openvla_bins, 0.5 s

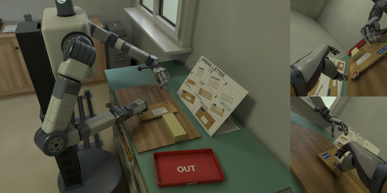R -14 80 1221, 37 41 83, 56 -81 15, 19, tips 15 30 125, 24 64 125, 7 64 126, -10 40 66, -21 39 60. L 110 -67 1319, 34 93 -13, -12 18 98, 88, tips 15 4 124, 24 -97 126, 6 -100 126, -10 -40 66, -21 -39 59. Base. Camera 854, 2 -80 -60

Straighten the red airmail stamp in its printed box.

129 133 132 128 128 128 51 128 128 128 128 128 128 128 128 128 128 128 128 128 128 128 129 137 134 127 126 131 117 128 115 128 128 140 128 128 141 128 128 128 128 128 128 128 128 128 128
